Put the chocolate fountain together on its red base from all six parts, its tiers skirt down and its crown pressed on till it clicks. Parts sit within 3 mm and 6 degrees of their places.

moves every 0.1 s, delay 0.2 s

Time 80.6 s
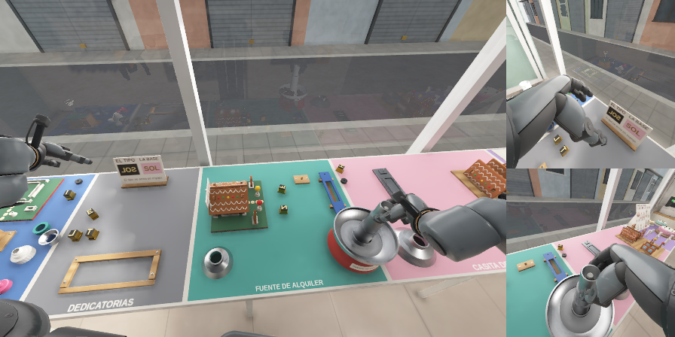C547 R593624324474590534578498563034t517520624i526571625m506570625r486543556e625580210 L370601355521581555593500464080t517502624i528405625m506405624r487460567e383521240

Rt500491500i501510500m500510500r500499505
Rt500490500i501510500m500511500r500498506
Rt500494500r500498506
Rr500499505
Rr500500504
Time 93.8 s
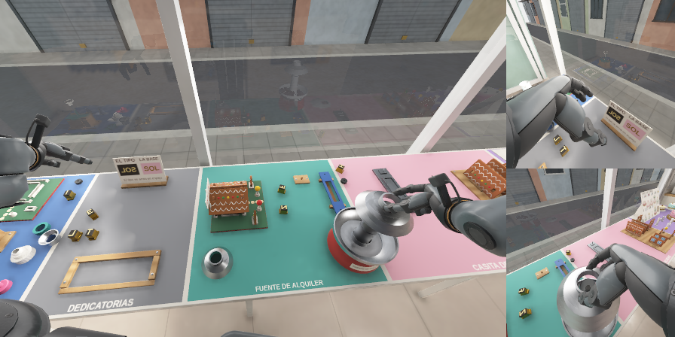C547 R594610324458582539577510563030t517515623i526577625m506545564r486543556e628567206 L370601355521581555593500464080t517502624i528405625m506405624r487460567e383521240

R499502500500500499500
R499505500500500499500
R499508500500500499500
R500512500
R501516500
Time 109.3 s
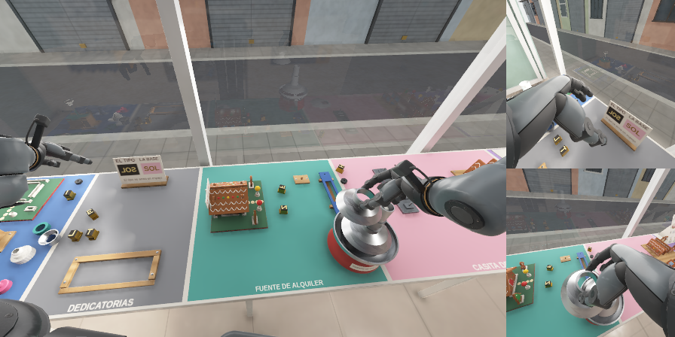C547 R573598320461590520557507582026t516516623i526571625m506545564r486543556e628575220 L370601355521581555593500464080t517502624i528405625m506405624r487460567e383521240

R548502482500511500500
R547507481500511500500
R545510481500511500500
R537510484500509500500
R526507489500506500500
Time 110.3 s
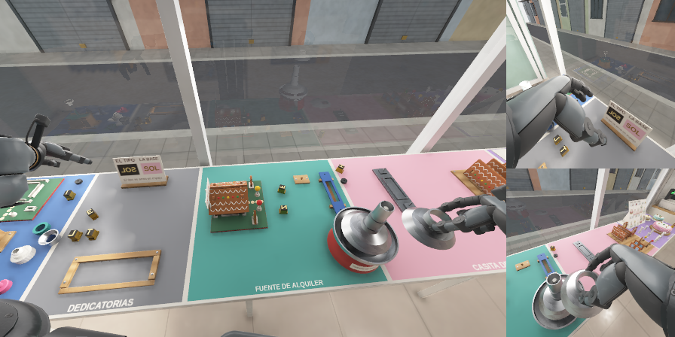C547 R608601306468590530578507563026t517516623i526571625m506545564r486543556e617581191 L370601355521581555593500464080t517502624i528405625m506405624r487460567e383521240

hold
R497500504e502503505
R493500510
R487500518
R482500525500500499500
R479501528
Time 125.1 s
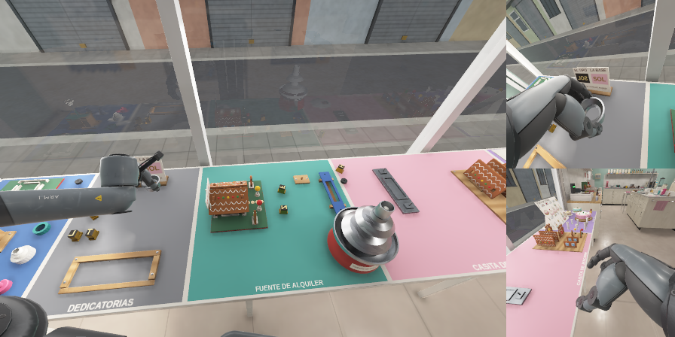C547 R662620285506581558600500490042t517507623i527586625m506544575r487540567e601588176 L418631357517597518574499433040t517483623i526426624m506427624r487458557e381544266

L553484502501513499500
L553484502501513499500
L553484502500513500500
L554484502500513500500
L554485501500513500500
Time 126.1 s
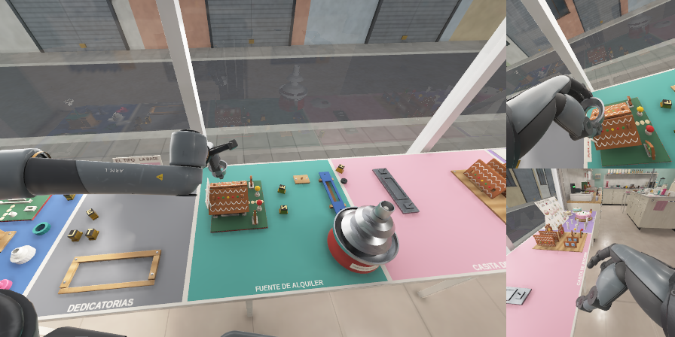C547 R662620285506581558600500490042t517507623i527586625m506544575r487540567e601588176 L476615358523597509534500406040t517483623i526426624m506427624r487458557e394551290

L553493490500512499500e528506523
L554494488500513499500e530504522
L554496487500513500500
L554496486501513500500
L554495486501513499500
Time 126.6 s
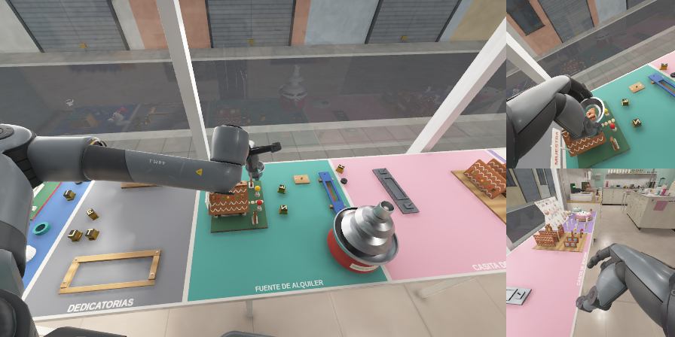C547 R662621285506581558600500490042t517507623i527586625m506544575r487540567e601588176 L506611354525597502511499401040t517483623i526426624m506427624r487458557e409554303

L554495486500513499500e539502516
L554496486500512499500e540499514
L553496486500512500500e540500511
L553497486500513500500e543499509
L554496485501513499500
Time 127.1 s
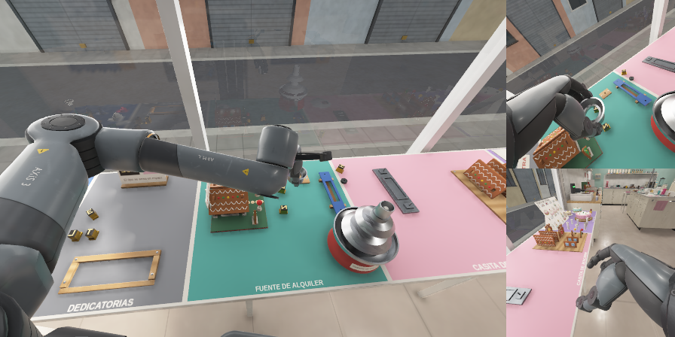C547 R662620285506581558600500490042t517507623i527586625m506544575r487540567e601588176 L535609346525597497487500401040t517483623i526426624m506427624r487458557e429556313

L553498483501513499500
L552498482500513499500
L552499481500513499500e543498498
L551499480500512499500
L549500480500512500500
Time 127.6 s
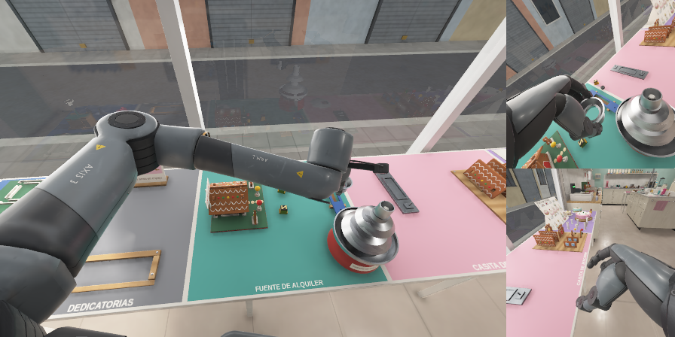C547 R662621285506581558600500490042t517507623i527586625m506544575r487540567e601588176 L564608338523597491464500407040t517483623i526426624m506427624r487458557e452556316

L546500480501511500500
L534500485501508499500t500488499m500507499r500499499
L521500491500505499500
L509500497500503499500
Lt500490499i500505500m500506499
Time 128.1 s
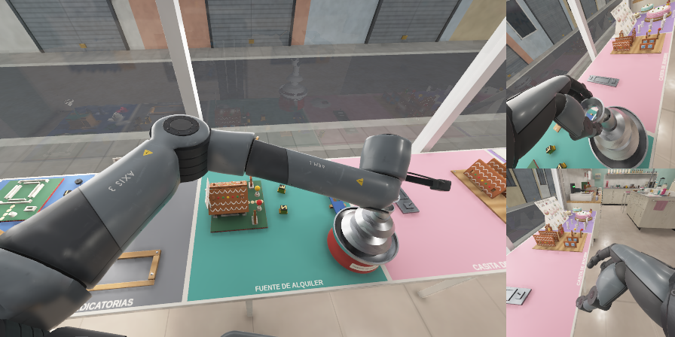C547 R662620285506581558600500490042t517507623i527586625m506544575r487540567e600588176 L589608328520597486445500416040t517483623i526426624m506427624r486458557e473556312

Lt500492499i500504500m500505499
hold
Lt501492499i500505499
hold
hold
L500500499
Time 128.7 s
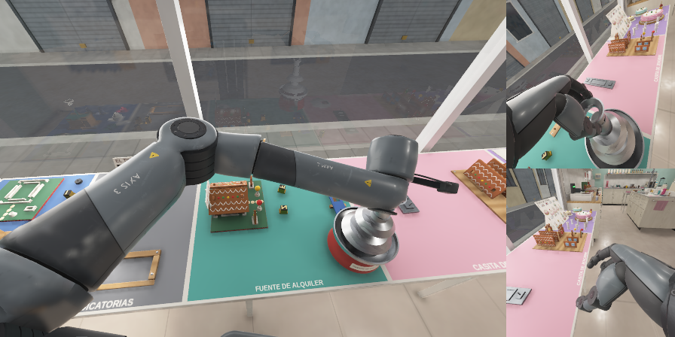C547 R662620285506581558600500490042t517507623i527586625m506544575r487540567e601588176 L592608327521597486443500418040t516483623i526426625m506427625r486457556e476557311

L500502499501500501500
L501504498502500502500e504497498
L501505497502500502500e505497498
L501507497502500501500e505498499
L500509498502500501500e503503499
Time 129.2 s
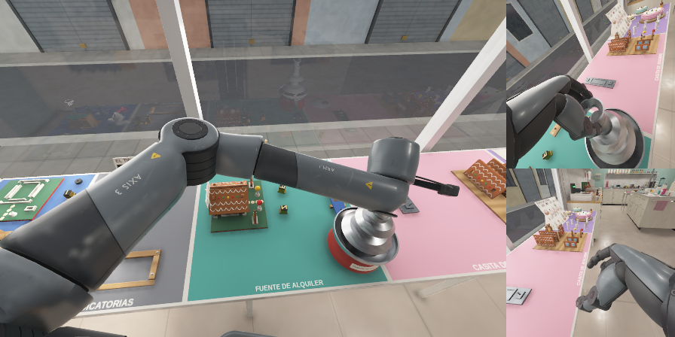C547 R662621285506581558600500490042t517507623i527586625m506544575r487540567e601588176 L592609326519597487443501418040t516483623i526426624m506427625r486457556e477557311

L500509499e502504499
L500509500
L500509500
L500508500
L499508500t502489499m500505498
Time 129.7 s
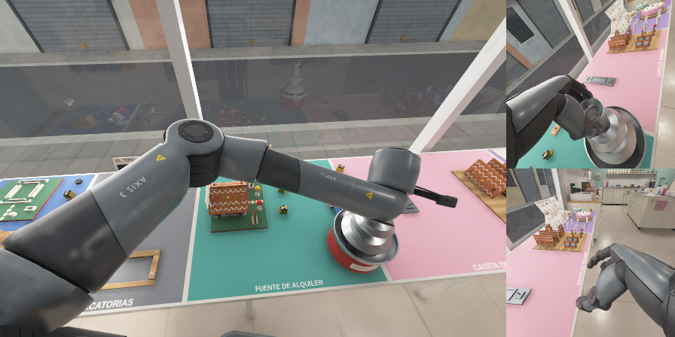C547 R662620285506581558600500490042t517507623i527586625m506544575r487540567e601588176 L592614326518598490443502418040t516483623i526426624m506427625r486457556e478557310

L500508500t502488498m500506498
Lt502487498i500505499
hold
Lt501488499
hold
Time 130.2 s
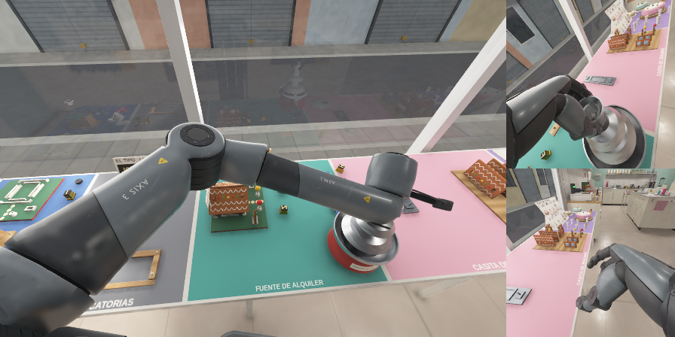C547 R662620285506581558600500490042t517507623i527586625m506544575r487540567e601588177 L593615326518598490443502418039t517483623i526427624m506428624r486457556e478558310

L500504501
hold
Lt501482497i500508499m500508498r500500501
Lt502465490i499516497m500516495r500501502
Lt505450478i498525493m500525490
Lt506449476i498526492m500526489
Lt507448476i498527491m500527489r500499499
L500505500t507449476i498528491
L500507500499500501500m500528488
L500510501
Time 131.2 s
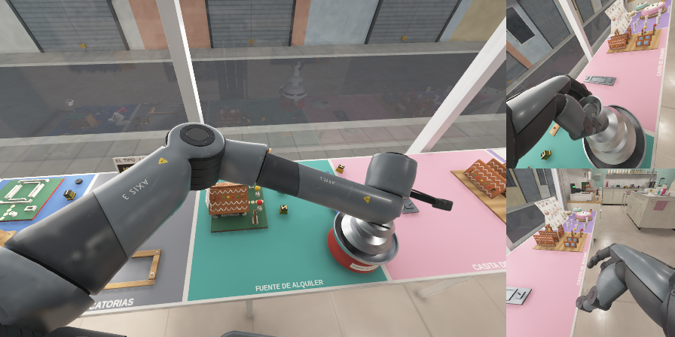C547 R662620285506581558600500490042t517507623i527586625m506544575r487540567e601588177 L592615326518598490443502418036t516480623i526427624m506428624r486457557e478559310

L500513501
L500516501499500502500
L500519501t507449475m500527489
L500521501498500503500
hold
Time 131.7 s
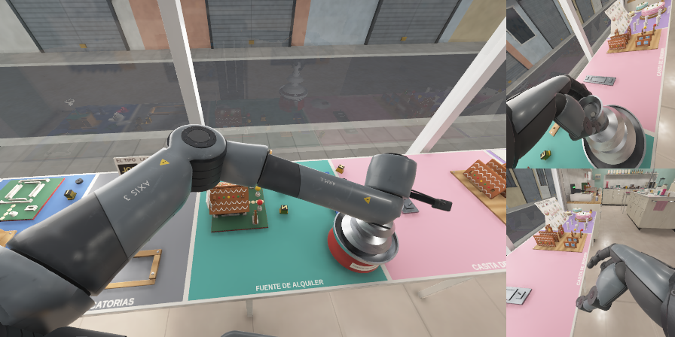C547 R662620285506581558600500490042t517507623i527586625m506544575r487540567e602588177 L593616327518598490443502418036t516480623i526427624m506428624r486457557e480559310

hold
L501503501t508454478
L499498499500500500500
L499494499500500499500
L500492500500500498500t509456479i498524492m500522490r500500499
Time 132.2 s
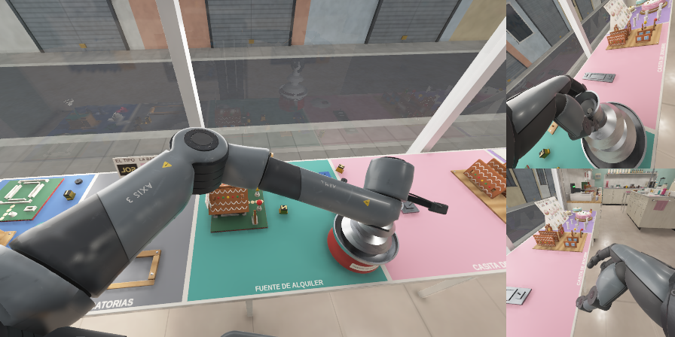C547 R662620285506581558600500490042t517507623i527586625m506544575r487540567e601588176 L592619326516598489443500418029t514476622i526430624m506431623r486457557e479560309

L500491500
Lt510454477i498525491m500523490
hold
hold
hold
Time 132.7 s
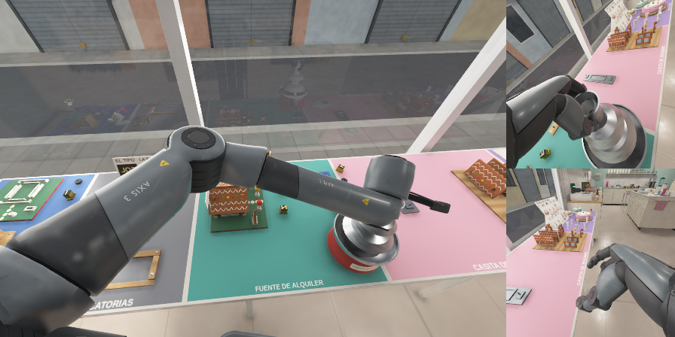C547 R662620285506581558600500490042t517507623i527586625m506544575r487540567e601588176 L592618326517598490443501418029t514476622i526430624m506431623r486457556e478560309

L500498500t509456479i498524492m500522491
Lt508462485i498520494m500519493
Lt508468489i499517496m500515495
L500496499t506475493i499513497m500512496
L500495500t504482496i499510498m500508498
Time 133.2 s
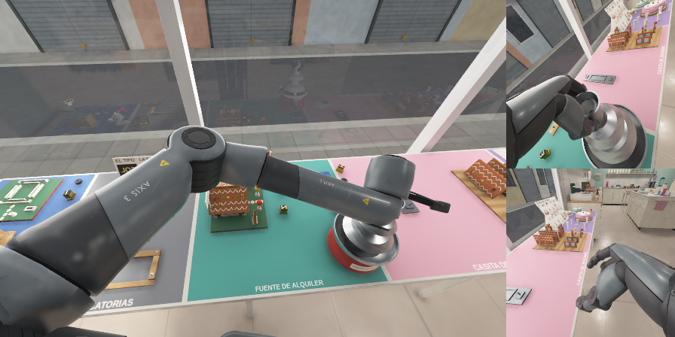C547 R662620285506581558600500490042t517507623i527586625m506544575r487540567e601588176 L592617326517598490443501418029t515476622i526430624m506431623r486457556e478560309

L499495500t503484496i499509498m500506498
L499495500t502486497i499508498m500505498
Lt502487498i499507499m500504499
Lt501488498
L499496500t501488498i500506499m500503500
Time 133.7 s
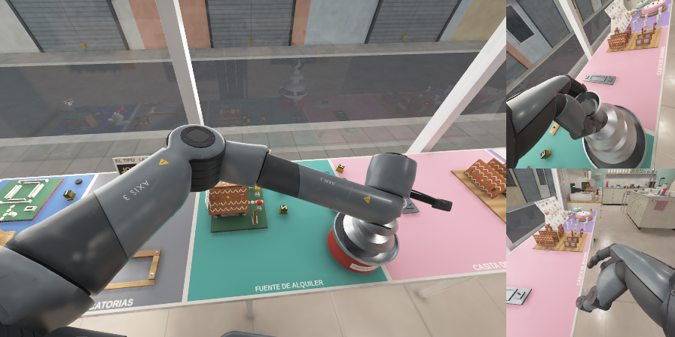C547 R662620285506581558600500490042t517507623i527586625m506544575r487540567e601588176 L592616326518598489443501418031t517478623i526429624m506432623r486457556e478559309

Lt501489498
hold
hold
L499499499i500505499
Lt501490498m500503499
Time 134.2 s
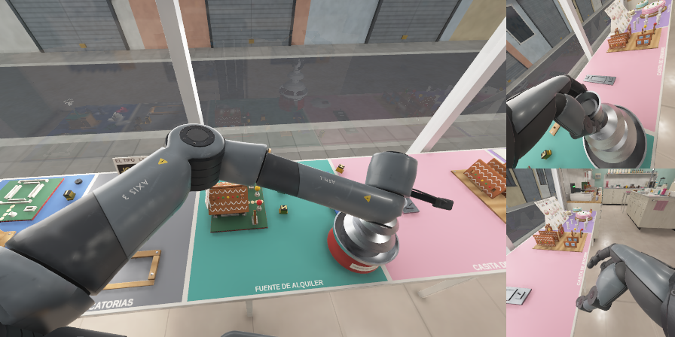C547 R662620285506581558600500490042t517507623i527586625m506544575r487540567e601588176 L592615326518598489443501418032t517478623i526429625m506431624r486457556e478559310

L498500499
L498502500
L498503500
L499503500
L500502499
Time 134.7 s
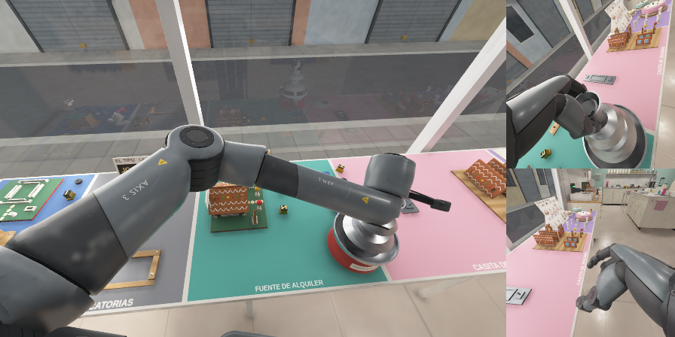C547 R662620285506581558600500490042t517507623i527586625m506544575r487540567e601588176 L592617326518598489443501418032t517478623i526429625m506431624r486457556e478559310

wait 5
L499497499
hold
hold
hold
L499497500
L499496500
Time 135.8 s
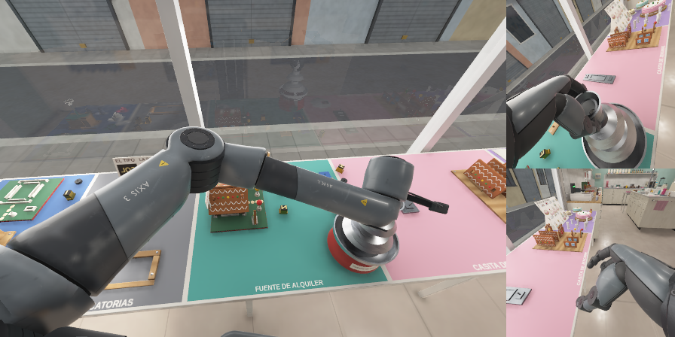C547 R662620285506581558600500490042t517507623i527586625m506544575r487540567e601588176 L592618325518598490443501418032t517478623i526429625m506431624r486457556e478560309

L499494499t500490498
L499493499e500494501
L498495499e499496501
Le499498501
L498500498
L498502498
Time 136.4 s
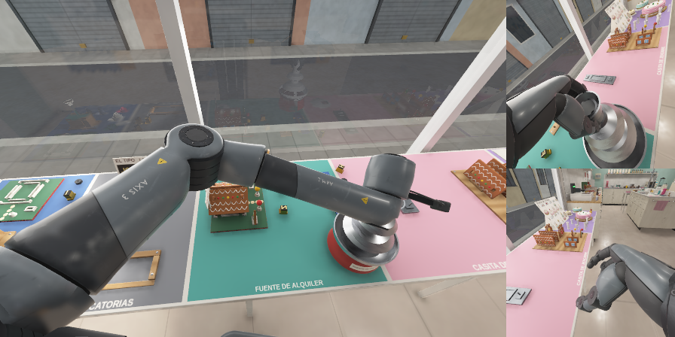C547 R662621285506581558600500490042t517507623i527586625m506544575r487540567e601588176 L591616325518598490443502418032t516478623i526429625m506431624r486457556e477559310

L499502499
L499501499
hold
hold
hold
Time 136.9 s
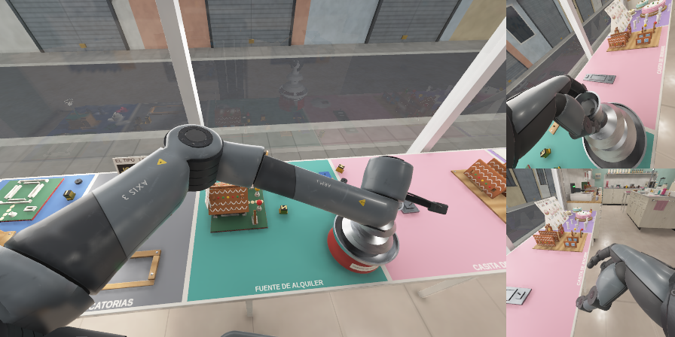C547 R662620285506581558600500490042t517507623i527586625m506544575r487540567e601588176 L591618325518598490443502418032t516478623i526429625m506431624r486457556e477560310

L500500500t501495499i500503499m500502499
Lt501500500i500501500m500501500
L499499499t500501500i500499500m500499500
Lt500501500i500498500m500498500
Lt500501500i500498500m500497500
Lt500501500i500498500m500497500
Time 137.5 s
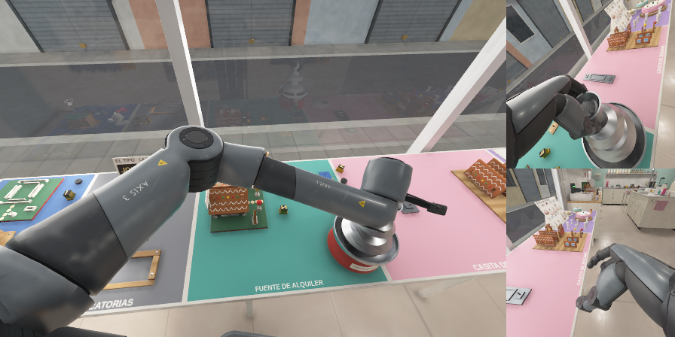C547 R662620285506581558600500490042t517507623i527586625m506544575r487540567e601588176 L591618325518598489443502418035t516480623i526427625m506430624r486457556e477560310

Lt501508500i501493500m500490500r500502504
Lt501515500i501486499m500485500r500503506
Lt501517500i502480499m500484500r500502508
Lt500510500i501489499
Lt500504500i500497500r500500504
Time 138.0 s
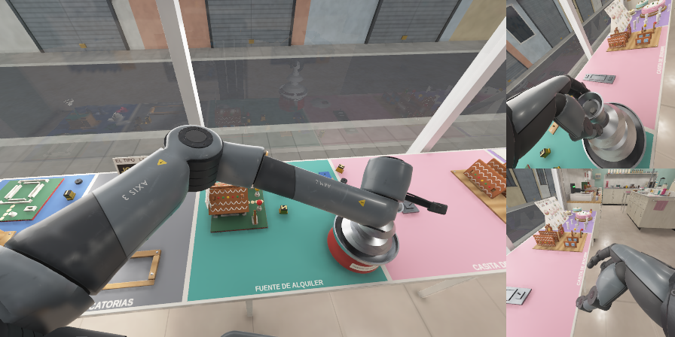C547 R662620285506581558600500490042t517507623i527586625m506544575r487540567e601588176 L591618325518598490443502418060t516492623i527414625m506416624r487460561e477560310

hold
L500498500r500500502
L500495500i500501500
L499489500
L498482501
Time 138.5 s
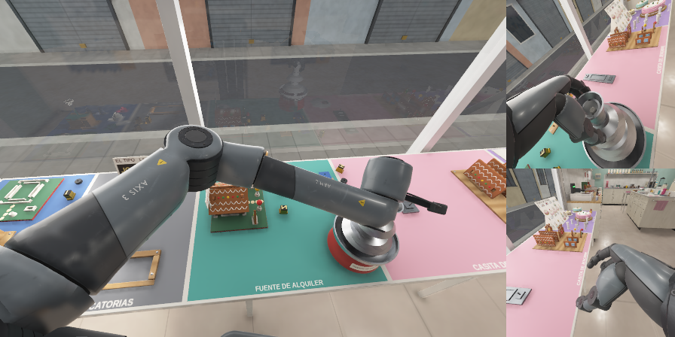C547 R662620285506581558600500490042t517507623i527586625m506544575r487540567e601588176 L591618325518598489443502418074t516499623i528407624m506409624r487460566e477560310

L493479505
L486479510e486485507
L476482514
L467485517
L460487518
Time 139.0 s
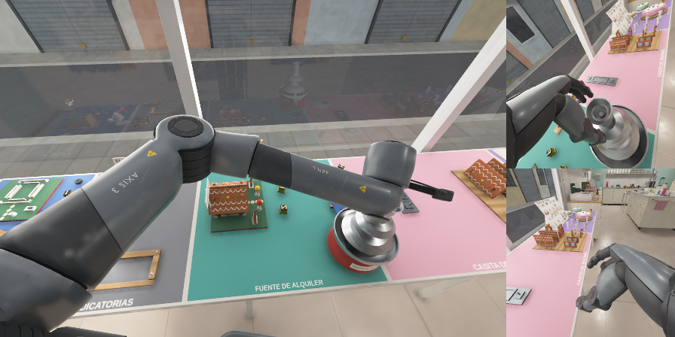C547 R662620285506581558600500490042t517507623i527586625m506544575r487540567e601588176 L588608327518598490443502418074t516499623i528408624m506408624r487460567e473554312

L456489517
L454491516e456491505
L454491516
L455491515
L457492514
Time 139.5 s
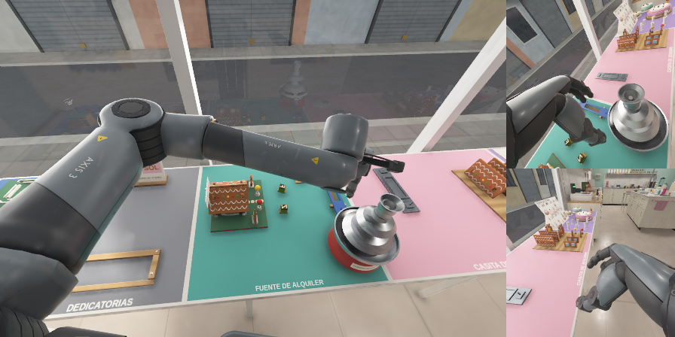C547 R662620285506581558600500490042t517507623i527586625m506544575r487540567e601588176 L567601336518598490443502418074t516499623i528408624m506408624r487460567e452550316

L464493512
L476495508
L488497504
L496499502
hold
